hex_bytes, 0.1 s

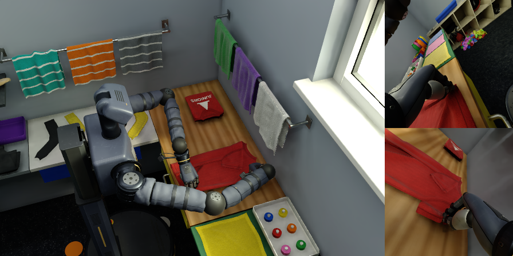R 284 1543 1115, 0 100 0, -16 0 99, 0, tips 17 40 125, 22 51 126, 6 49 126, -13 47 122, -28 49 109. L -34 1561 1069, 6 99 -16, -36 17 92, 0, tips 13 -49 123, 22 -49 125, 3 -53 127, -12 -47 122, -28 -49 110. Base. Camera 2397, 0 73 69, 100 1 0

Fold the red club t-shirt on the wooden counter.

8028327DB800800800FF480080080080080080080080080080080080080080080080080A7F5839803800FFF800800800800800800800800800800800800800800800800800800
